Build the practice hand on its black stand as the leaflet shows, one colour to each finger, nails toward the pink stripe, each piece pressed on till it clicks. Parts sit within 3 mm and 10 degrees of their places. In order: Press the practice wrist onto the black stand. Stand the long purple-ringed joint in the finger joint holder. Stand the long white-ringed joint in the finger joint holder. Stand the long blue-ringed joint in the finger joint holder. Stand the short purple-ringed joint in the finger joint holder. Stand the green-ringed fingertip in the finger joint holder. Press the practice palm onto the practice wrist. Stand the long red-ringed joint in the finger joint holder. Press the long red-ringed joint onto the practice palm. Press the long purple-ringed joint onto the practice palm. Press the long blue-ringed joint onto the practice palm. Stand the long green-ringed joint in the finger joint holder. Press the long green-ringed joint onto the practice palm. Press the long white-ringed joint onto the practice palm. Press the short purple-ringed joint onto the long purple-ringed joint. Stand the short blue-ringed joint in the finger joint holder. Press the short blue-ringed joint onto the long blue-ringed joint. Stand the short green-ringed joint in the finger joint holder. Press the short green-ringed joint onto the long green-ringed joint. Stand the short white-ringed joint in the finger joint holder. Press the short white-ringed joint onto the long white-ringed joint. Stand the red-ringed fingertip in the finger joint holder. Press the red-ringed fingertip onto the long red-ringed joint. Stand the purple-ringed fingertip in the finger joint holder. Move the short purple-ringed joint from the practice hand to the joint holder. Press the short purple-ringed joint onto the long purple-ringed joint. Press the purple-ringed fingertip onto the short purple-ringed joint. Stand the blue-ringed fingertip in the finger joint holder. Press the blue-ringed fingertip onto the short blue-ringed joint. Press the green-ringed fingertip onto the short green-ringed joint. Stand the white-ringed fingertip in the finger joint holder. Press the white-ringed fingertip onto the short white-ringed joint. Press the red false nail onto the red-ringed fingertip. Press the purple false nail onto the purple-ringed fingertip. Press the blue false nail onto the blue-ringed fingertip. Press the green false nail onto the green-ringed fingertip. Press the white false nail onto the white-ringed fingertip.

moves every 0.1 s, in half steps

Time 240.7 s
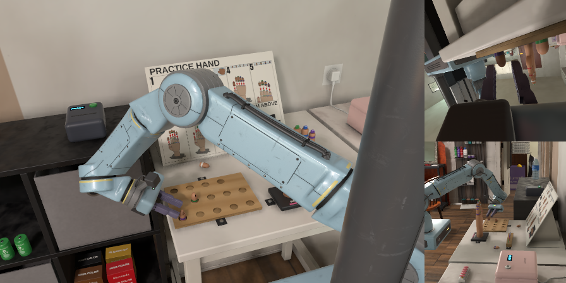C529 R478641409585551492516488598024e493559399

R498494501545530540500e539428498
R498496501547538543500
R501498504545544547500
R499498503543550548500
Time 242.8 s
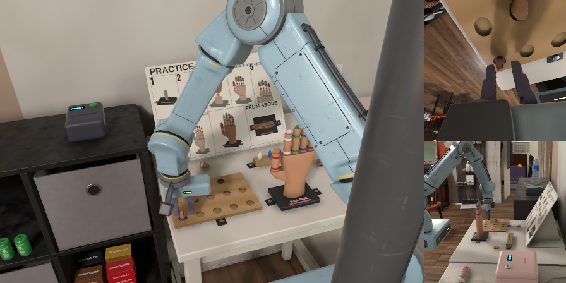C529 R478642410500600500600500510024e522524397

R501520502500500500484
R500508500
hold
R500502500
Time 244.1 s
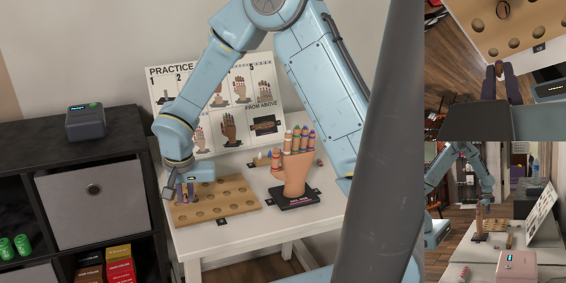C529 R482630412500600500600500503012e528518393

R580396524498532501500
R598396529498540501500
R610394533499544498500
R610396533499544498500
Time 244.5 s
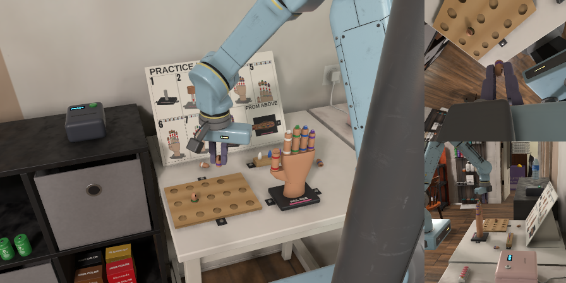C529 R503607419500600500596500474012e549504381

R610400533500546500500
R611404535500546500500
R611424535499544498500
R611450535499544498500
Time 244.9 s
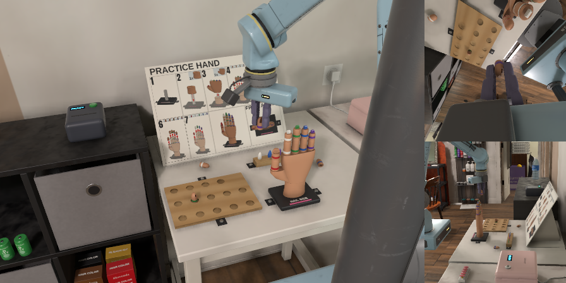C529 R527589426500600500582500443012e561498365

R611474535500546500500
R611490535500546500500
R602504532499542498500
R587512527499536498500
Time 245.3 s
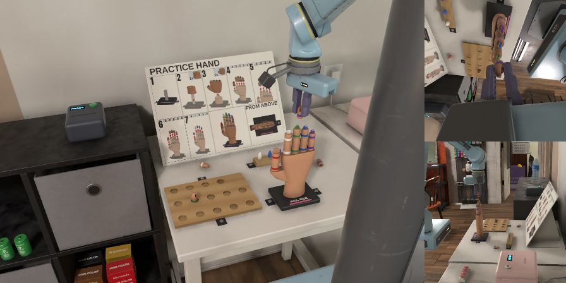C529 R550588433500600499559500420012e566497363

R562522519500526500500
R535536510500514500500
R515536505
R504524502
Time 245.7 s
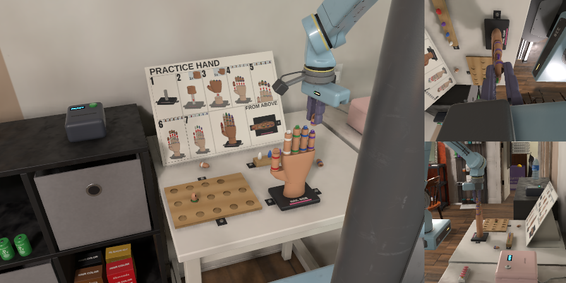C529 R557594435500600499552500414012e567498368

R500512500
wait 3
R500500500
hold
R498504501502502499500
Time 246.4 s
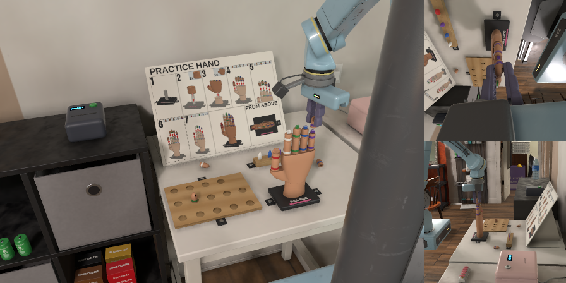C529 R557595435500600499552500414012e567498369

R498506501502504499500
R500508500
R500510500
R500512500
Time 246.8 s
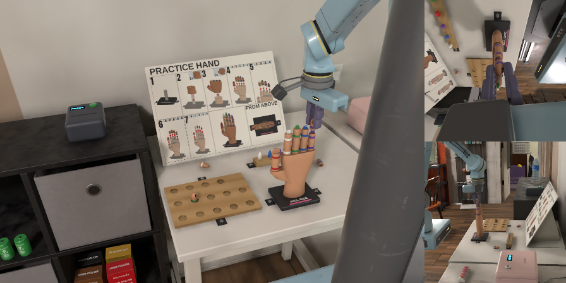C529 R557597436500600500550500414012e567498369

R500516500
R500518500
R500520500
R500518500
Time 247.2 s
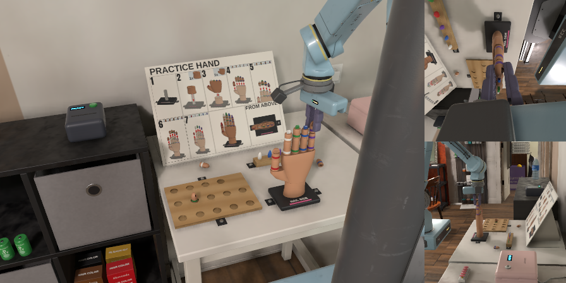C529 R557599436500600500550500413012e567499371

hold
R500508500
R499504498
R499500498
R500498500
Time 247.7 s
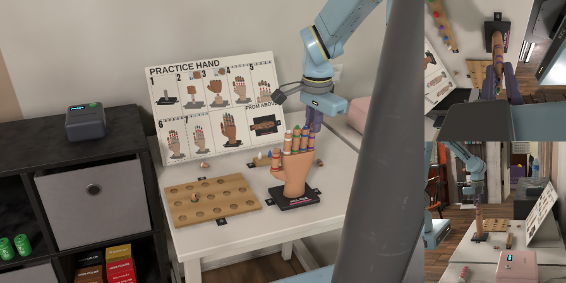C529 R557599436501600500550500413012e567499371

R500496500
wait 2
R500498500
R500502500
R500506500
R500510500
R500512500
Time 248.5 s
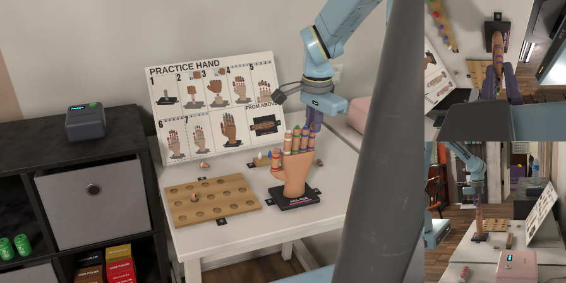C529 R557599436500600500550500414012e567499371

R500514500
R500510500
R499504498
R499500498
R500496500
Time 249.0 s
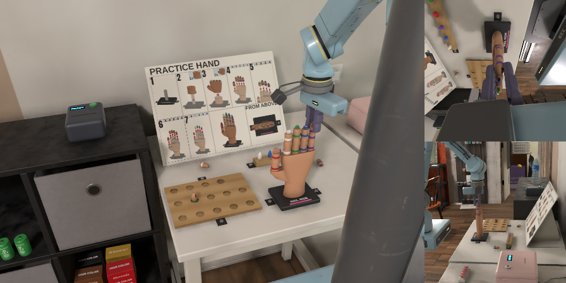C529 R557599436500600500550500414012e567499371

hold
R500496500
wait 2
R500492500
R500486500
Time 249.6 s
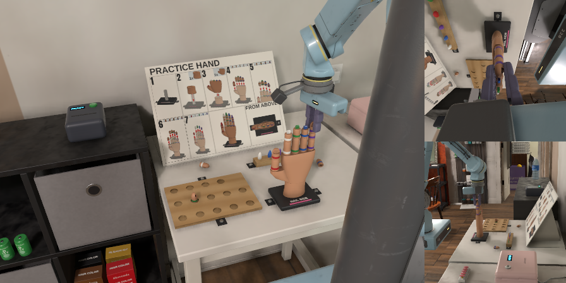C529 R557599436500600500550500414012e567499371

R500476500
R499468498
R499472498
R500484500
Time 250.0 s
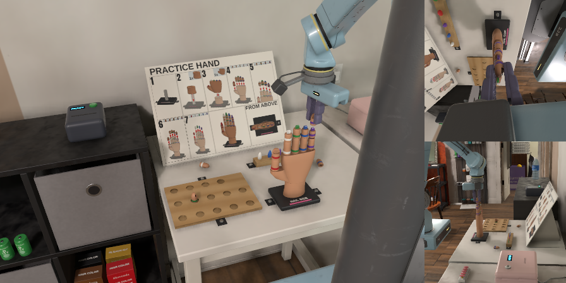C529 R557593436500600501550500414012e567498367

R501496502
hold
hold
hold
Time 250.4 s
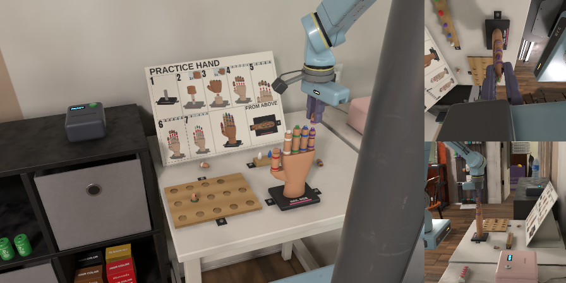C529 R557593436500600500550500414012e567498367

R497490499
R492476498
R472466501501500502500
R448466505
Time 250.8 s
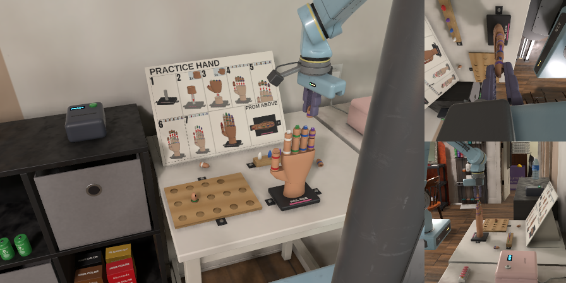C529 R552587436500600501550501413012e567497365

R421488506499500503500
R403518508
R394550509501500504500e477516556
R391576509e470524572
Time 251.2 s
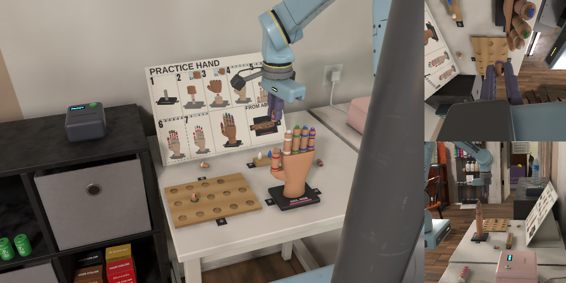C529 R531593437498600500550501413012e563499372

R406592509501500504500
R421602506
R452604503
R476604504
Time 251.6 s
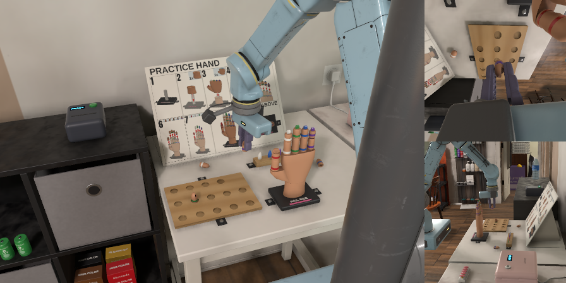C529 R517615439497600500550502413012e554507388

R492604503
R498600501
R503592501
R503576501
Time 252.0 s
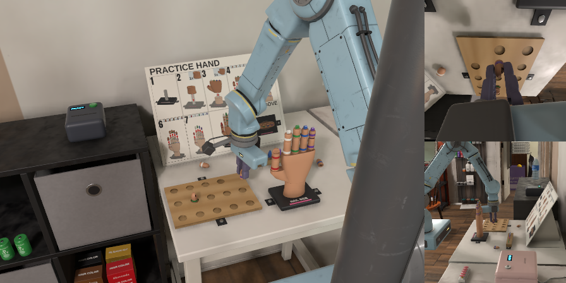C529 R516634439496600500550502414012e547516401

R502548499
R500524500
R500508500
hold
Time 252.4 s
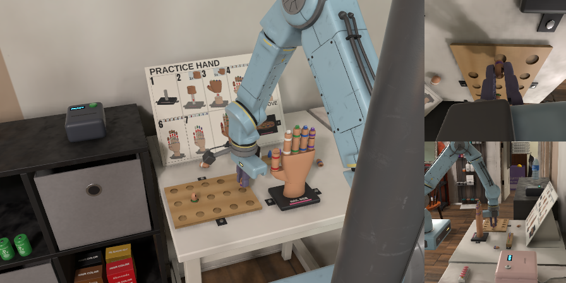C529 R516641439496600500550502413012e544520405

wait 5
R501498502
hold
R500500500
hold
hold
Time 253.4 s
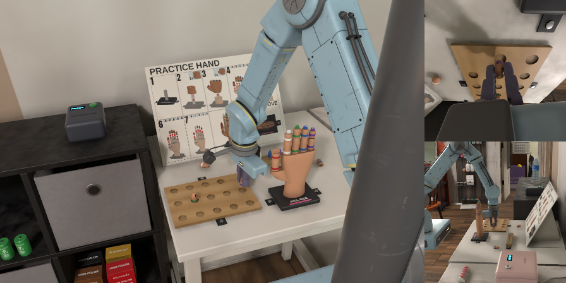C529 R516641439496600500550502413012e544520405

R499502498499500498500
R498504497499500496500
R498506497499500496500
R499510498499500496500
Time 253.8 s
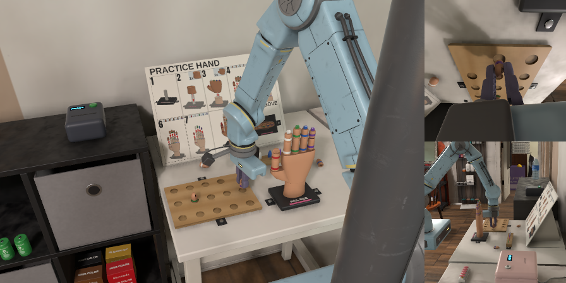C529 R516642438498600500550501413012e542520405

R500514500
R500516500
R500514500
R500508500
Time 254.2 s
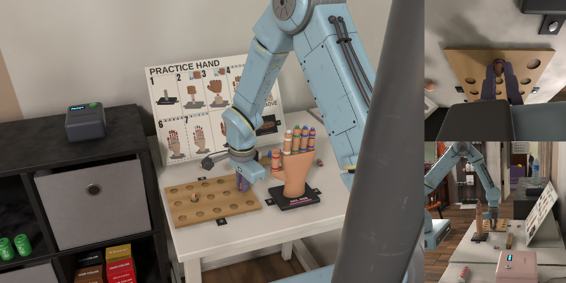C529 R516645438500600500550500413012e540522406

hold
R500500500
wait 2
R500500500500500500511
hold
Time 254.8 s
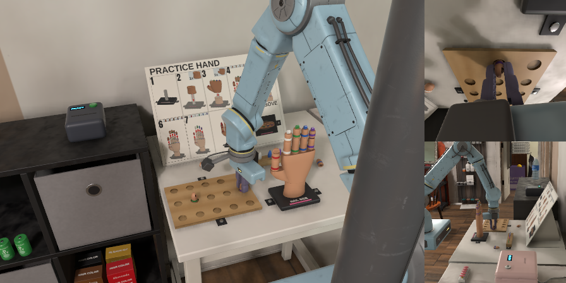C529 R516645438500600500550500413013e540522407

hold
hold
R498500501
R498500504
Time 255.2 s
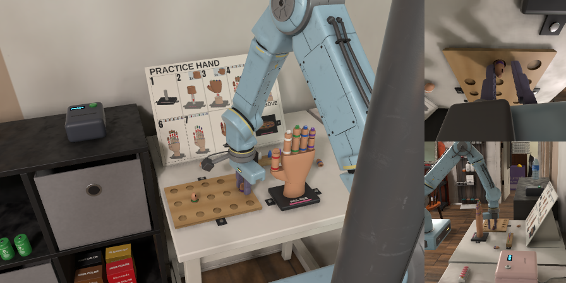C529 R516645438500600500550500413024e540522407

R498498504
R498492501
R500474500
R500452500
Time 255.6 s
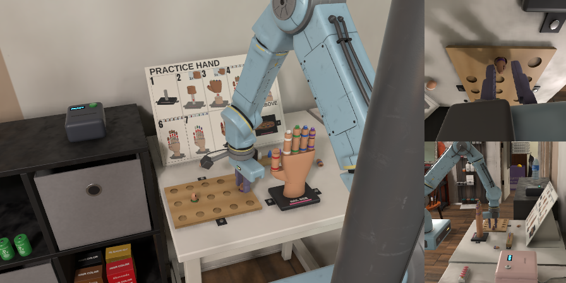C529 R516643439500600500550500413024e541521405

R500430500
R500414500e537456454
R502404499
R503402501
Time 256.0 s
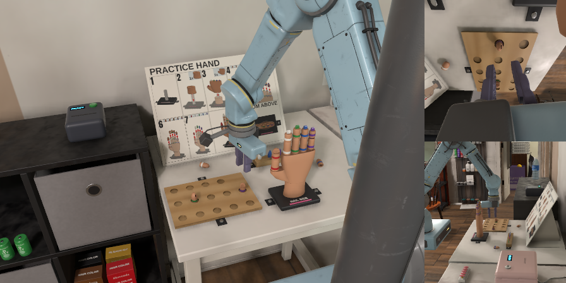C529 R516625439500600500550500413024e548512395

R503402501
R507404500
R522404497
R546410497
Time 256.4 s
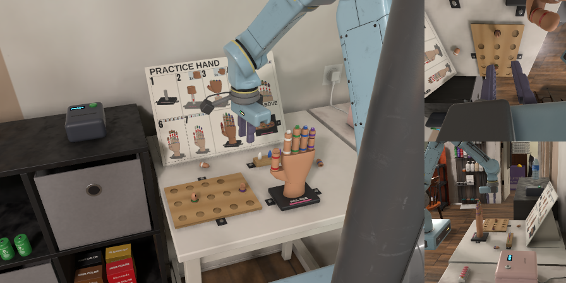C529 R518603439500600500550500413024e554504383

R572424496
R592448495500498500500
R604470494
R605488493
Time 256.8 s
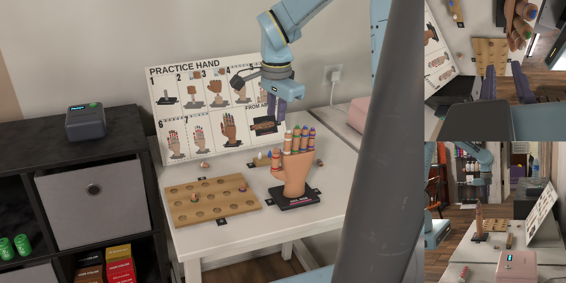C529 R537591438499600500551501414024e563499371

R595502493
R580510495500498500500
R560520497
R532532498499500498500
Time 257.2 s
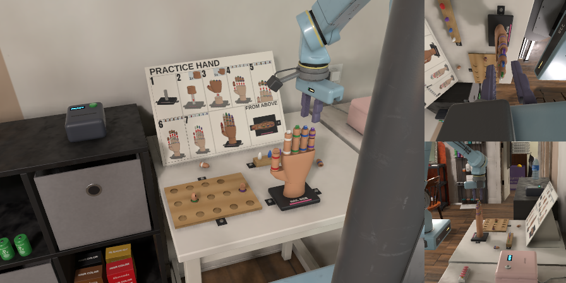C529 R555593437499600500552501415024e567498368

R512532500
R503524501
R500512500
hold
